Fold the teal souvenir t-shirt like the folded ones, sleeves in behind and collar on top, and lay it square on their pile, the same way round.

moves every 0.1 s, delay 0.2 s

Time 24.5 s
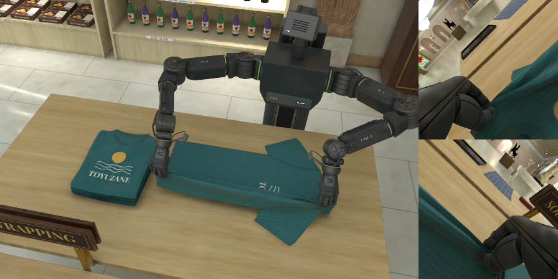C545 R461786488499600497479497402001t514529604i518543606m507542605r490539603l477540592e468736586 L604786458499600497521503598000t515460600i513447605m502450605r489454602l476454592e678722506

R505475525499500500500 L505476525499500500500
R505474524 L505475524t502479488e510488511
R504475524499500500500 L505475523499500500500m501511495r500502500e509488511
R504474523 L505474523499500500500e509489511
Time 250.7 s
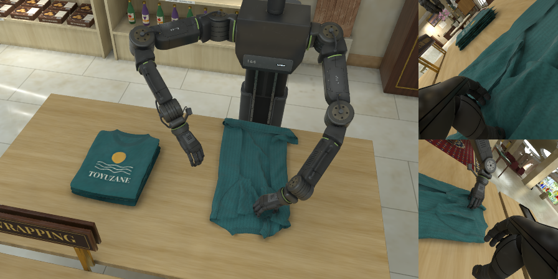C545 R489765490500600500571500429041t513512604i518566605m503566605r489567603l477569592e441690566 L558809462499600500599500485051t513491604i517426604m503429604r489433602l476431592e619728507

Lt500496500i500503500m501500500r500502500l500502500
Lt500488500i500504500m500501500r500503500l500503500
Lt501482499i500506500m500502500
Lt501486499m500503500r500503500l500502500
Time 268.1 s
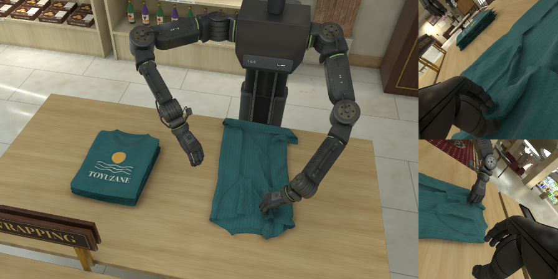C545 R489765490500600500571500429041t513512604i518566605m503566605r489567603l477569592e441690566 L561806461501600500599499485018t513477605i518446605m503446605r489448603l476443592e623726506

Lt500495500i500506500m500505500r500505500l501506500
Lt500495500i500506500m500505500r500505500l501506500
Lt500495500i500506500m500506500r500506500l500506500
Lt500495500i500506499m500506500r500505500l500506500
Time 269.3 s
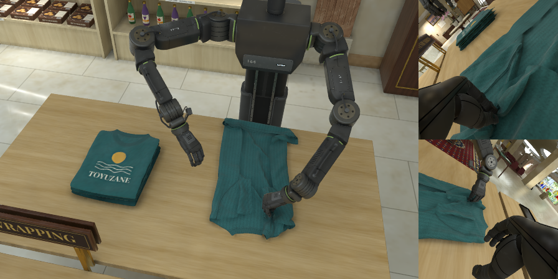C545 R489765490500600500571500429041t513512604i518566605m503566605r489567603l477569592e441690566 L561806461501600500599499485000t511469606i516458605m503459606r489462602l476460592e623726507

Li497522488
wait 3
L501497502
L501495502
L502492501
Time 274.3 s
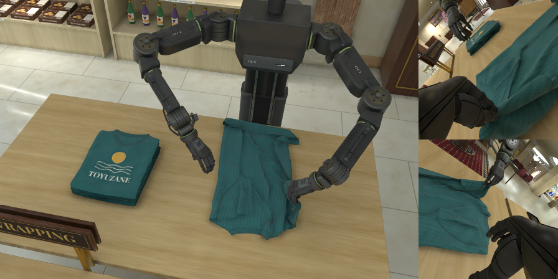C545 R498769486500600500578500438064t512501604i518577605m503577605r489578603l477578591e446693558 L581781456500600500599500486000t511465605i519458606m502460606r489462602l476460592e645711506

R524511491500494500500 L516493498500496500500
R524512490500495500500e519509478 L516494498500496500500
R524513490500495500500e519509480 L516495499500496500500
R525513491499494500500e520510480 L516495498500497500500
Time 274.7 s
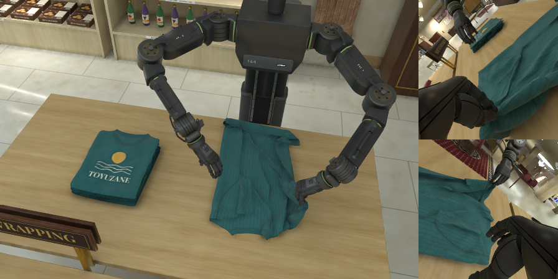C545 R505772483500600500582500443064t512501604i518577605m503577605r489578603l477578591e450696551 L586779455500600500600500491000t511464605i519458606m502460606r489462602l476460592e649709507

R525513491499494500500 L517496498500497500500
R525513491499494500500 L517497498500496500500
R524513491500495500500 L517498498500496500500
R523513492500494500500 L518499498500495500500
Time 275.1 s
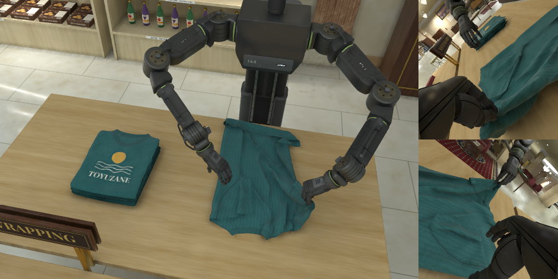C545 R513777479500600500586500449064t512501604i518577605m503577605r489578603l477578591e456699544 L591777454500600500600500495000t511464605i519458606m502460606r489462602l476460592e652708509

R522513493500494500500 L519500498500495500500
R522513494500494500500 L518500499500494500500
R522513494499494500500 L519501499500494500500
R522513493499494500500 L519502499499494500500
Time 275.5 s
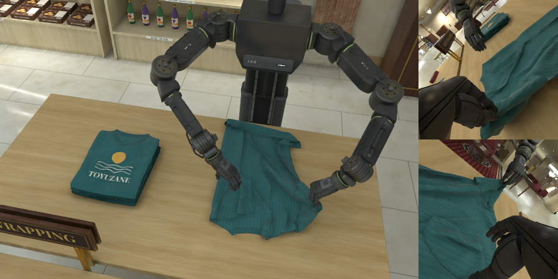C545 R521782475500600501589501455064t512501604i518577605m503577605r489578603l477578591e463705539 L597777452500600500600500500000t512464605i519458606m502460606r489462602l476460592e655708511

R521513494499494500500 L519503498499495500500
R521513494500494500500 L519503498500495500500
R520513495500494500500 L518504498500495500500
R518511495500495500500e524512491 L517504499500495499500
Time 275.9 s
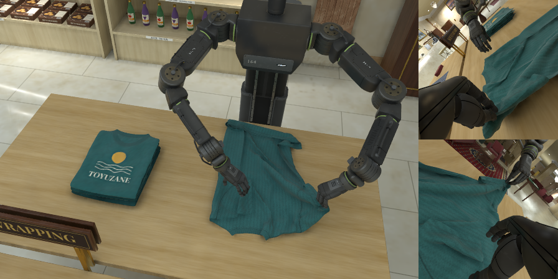C545 R528786472500600500592500462064t512501604i518577605m503577605r489578603l477578591e470710535 L604778451499600500600501507000t512464604i519457606m502460606r489462602l476460592e658708513

R515510496499495500500e522510492 L515504499500495499500
R512508497 L512503500
R510506498499497500500 L509502500500497500500
R507504499 L506501501
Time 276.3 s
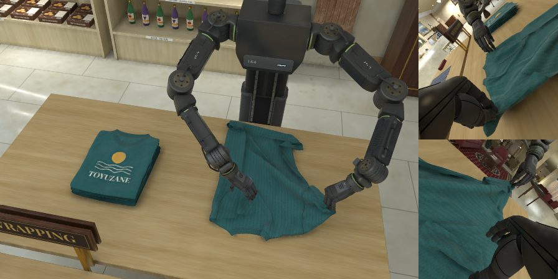C545 R535791469500600500595501468064t512501604i518577605m503577605r489578603l477578591e477714532 L610780450500600500599500513000t512463604i519458606m502460606r489462602l476460592e660709514

R504502500500499499500 L504501501
Lm503512493
R500500501
hold
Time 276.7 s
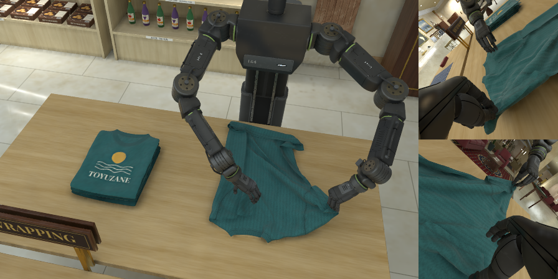C545 R538793468500600500596500470064t512501604i518577605m503577605r489578603l477578591e481716530 L613780450500600500599500515000t511462604i518458605m502460606r489462602l476460592e661709515

Lt506468480
hold
hold
hold
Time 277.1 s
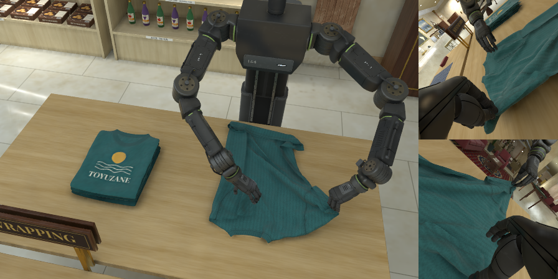C545 R538793468500600500596500470064t512501604i518577605m503577605r489578603l477578591e481716530 L613781450500600500599500515000t511461604i518459605m503459607r489462602l476460592e661709515

hold
R498499502 L498498501
hold
hold
hold
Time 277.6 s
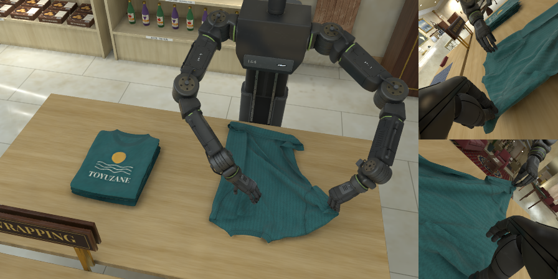C545 R538793468500600500596500470064t512501604i518577605m503577605r489578603l477578591e481716531 L613781449500600500599500515000t511462604i518460605m503459607r489462602l476460592e661709515

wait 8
R500501501500499500500t500498500i500502500m500502500r500502500l499503499
R500503500
R502507500t500499500
R503511499500498501500
R503514499
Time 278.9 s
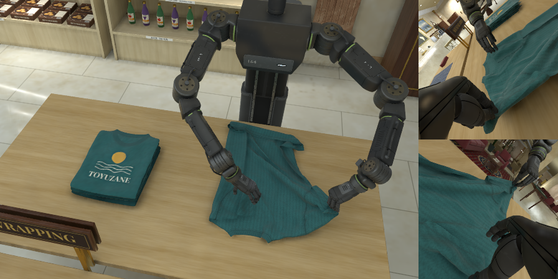C545 R538793468500600500596500471067t512499604i518579605m503579605r489579603l477580590e482717531 L613780449500600500599500515000t511462604i518460605m503459607r489462602l476460592e661709515

R503515499499498500500
R502515500500498500500
R501515500
R500516501500499500500
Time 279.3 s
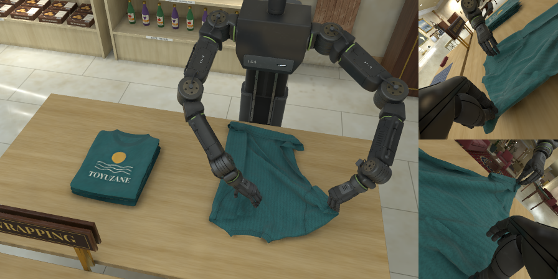C545 R539798467500600500596501473067t512499604i518579605m503579605r489579603l476581590e486720530 L613781449500600500599500515000t511462604i518460605m503459607r489462602l476460592e661709515

R500516501
R500516502
R499514501
R499511502
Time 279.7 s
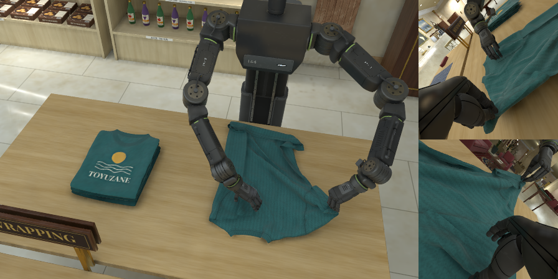C545 R539803467500600501597500474067t512499604i518579605m503579605r489579603l476581590e491725531 L613781449500600500599500515000t511462604i518460605m503459607r489462602l476460592e661709515

R499508502
hold
hold
hold
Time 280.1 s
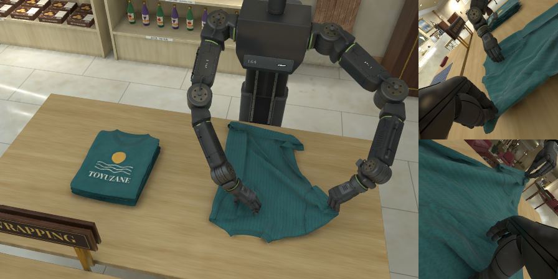C545 R539808467500600500597500474067t512499604i518579605m503579605r489579603l476581590e494728531 L613781449500600500599500515000t511462604i518460605m503459607r489462602l476460592e661709515

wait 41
Rt500505500i500496500m500495500r500496500l500496502
R500499501499500500500
Rt500505500i500496500m500495500
Rt500505500i500496500m500495500r500496500l501496501
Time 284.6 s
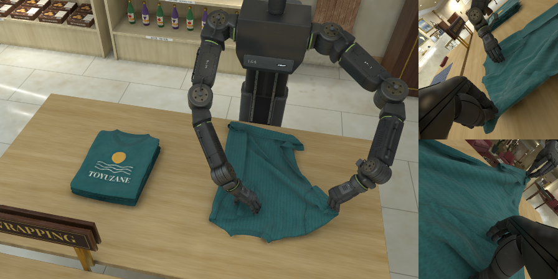C545 R539809467500600500597500474066t512500604i518579605m503579605r489579603l476580590e495728531 L613781449500600500599500515000t511462604i518460605m503459607r489462602l476460592e661709515

R499499502t500505500i500496500m500495500r500496500l501493501
Rt500505500i500495500m500495500r500496500
Rt500504500i500495500m500495500r500495500l500496500
Rt500504500i500495500m500495500r500495500l500497500
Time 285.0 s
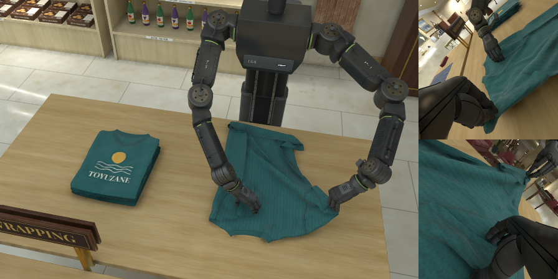C545 R539809467500600500597500475053t513506604i518573605m503572605r489573603l477573592e495728531 L613781449500600500599500515000t511462604i518460605m503459607r489462602l476460592e661709515

Rt500504500i500495500m500495500r500495500l500497500
Rt500504500i500495500m500495500r500495500l500496500
Rt500504500i500495500m500495500r500495500
Rt500504500i500495500m500495500r500494500l500497500
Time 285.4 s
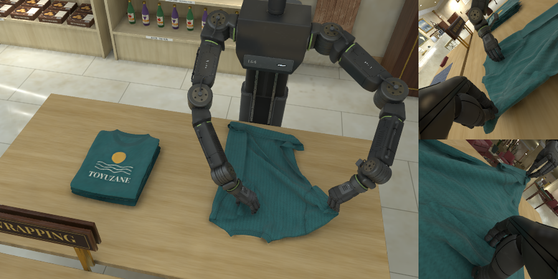C545 R539809467500600500597500474043t513511604i518567605m503566605r489568603l477568592e494728531 L613781449500600500599500515000t511462604i518460605m503459607r489462602l476460592e661709515

Rt500504500i500495500m500495500r500494500l500497500
Rt500504500i500494500m500495500r500494500l500497500
Rt500504500i500494500m500495500r500494500l500496500
R500498502t500504500i500494500m500495500r500494500
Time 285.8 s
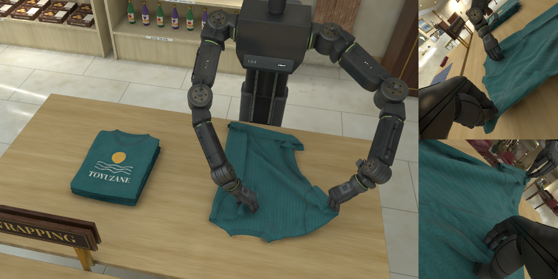C545 R539809467500600500597500474032t513516604i518561605m503560605r489561603l477564592e494728531 L613781449500600500599500515000t511462604i518460605m503459607r489462602l476460592e661709515

R500497502t500505500i500494500m500495500r500494500l500496500
Rt500505500i500494500m500495500r500494500l500496500
R499497502t500505500i500494500m500495500r500494499l500496500
R499497502t500505500i500494500m500495500r500494499l500495500
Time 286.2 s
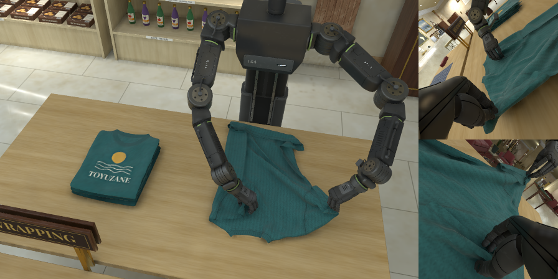C545 R539808467500600500597500474021t513520605i518554606m503554605r489554603l477560592e494728531 L613781449500600500599500515000t511462604i518460605m503459607r489462602l476460592e661709515

R499497502t500505500i500494500m500495500r500494500l500495500
R499497501t500505500i500494500m500494500r500495500l500494500
Rt500505500i500493499m500494500r500495500l500494500
Rt500506500i500493499m500494500r500494500l500494500
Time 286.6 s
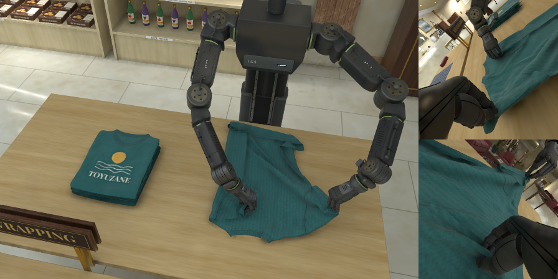C545 R539808467500600500597500474009t513526605i518547606m503548606r489547602l477554592e494728531 L613781449500600500599500515000t511462604i518460605m503459607r489462602l476460592e661709515

R500498502t500506500i500494498m500494500r500495500l500494500
Rt500508499m500494499r500495500l500494500
Rt501518494i498491496m500495497l500493500
Rt503532486i497484492m501491494
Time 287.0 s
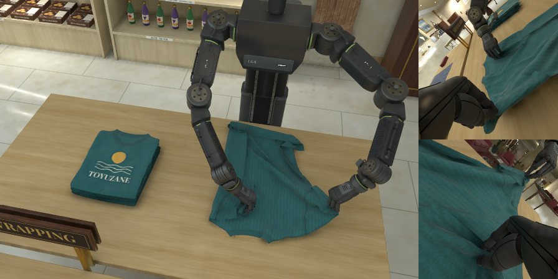C545 R539807467500600500597500474002t512527606i518542605m503542606r489541603l477547592e493727531 L613781449500600500599500515000t511461604i518460605m503459607r489462602l476460592e661709515

Rt506541478i496479489m501489493
Rt506540478
hold
Ri496480489
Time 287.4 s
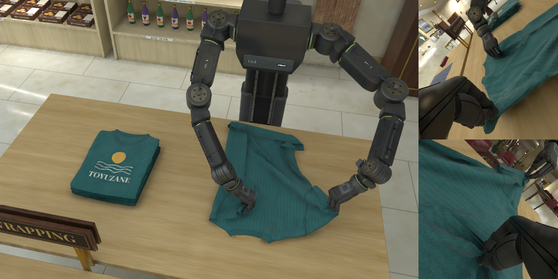C545 R539807467500600500597500474000t512529606i518541605m503540606r489538602l476541592e493727531 L613781449500600500599500515000t511461604i518460605m503459607r489462602l476460592e661709515

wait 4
R499497502
R499495502
R498491502
R498487502
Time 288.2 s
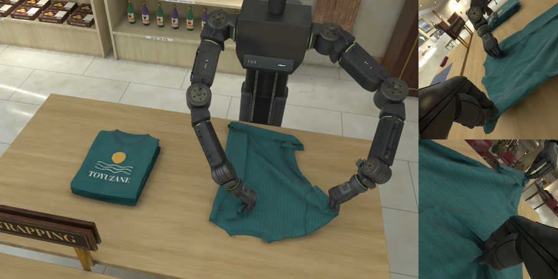C545 R539807467500600500597500474000t512530605i519540605m505541606r489538602l477540592e493727531 L613781449500600500599500515000t511461604i518460605m503459607r489462602l476460592e661709515

R498485502500500499500e491488497
R498484503e490488497
R498484503
R498485503
